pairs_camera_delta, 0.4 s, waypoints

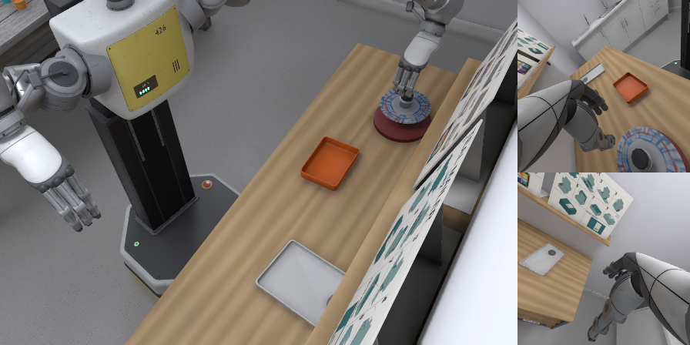R -328 41 878, 7 62 79, 73 51 -46, 104, tips 9 -10 133, 25 112 135, 7 113 135, -11 113 131. L 409 -247 1399, 6 62 78, 60 -65 47, 50, tips 13 -18 134, 25 -84 136, 6 -84 135, -11 -84 131. Base. Camera 1187, -7 -62 -78

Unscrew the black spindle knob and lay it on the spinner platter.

R: position x=+0 y=+0 z=+0 rotation rx=+0.1 ry=+0.0 rz=+0.0 | L: position x=+37 y=-12 z=+70 rotation rx=+1.5 ry=+9.4 rz=+11.7 grip=+1 thumb thumb_x=+0 thumb_y=-1 thumb_z=+0 index index_x=+0 index_y=+0 index_z=+0 middle middle_x=+0 middle_y=+1 middle_z=+0 ring ring_x=+0 ring_y=+0 ring_z=+0 | base forward=+0 left=+0 turn_left=+0.0
